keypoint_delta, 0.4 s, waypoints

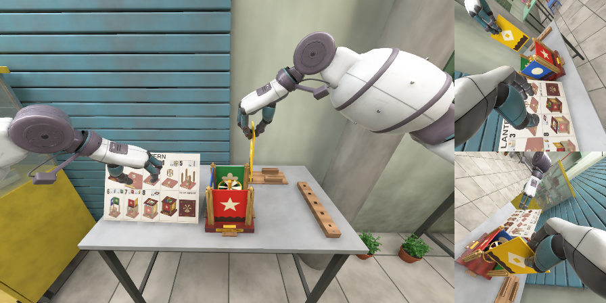R 85 187 479, 0 93 36, -100 -1 2, 0, tips 22 46 153, 34 66 154, 9 64 155. L -287 318 400, -14 92 37, -93 0 -36, 50, tips 21 -23 153, 34 -93 155, 9 -94 155. Base. Head 0 29. Camera 589, 0 48 88, 100 0 0

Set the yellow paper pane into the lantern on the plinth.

R504524505490501499490501496t500511497i499496499m499493497 L500500500495499498504499501t500501500 B500500500
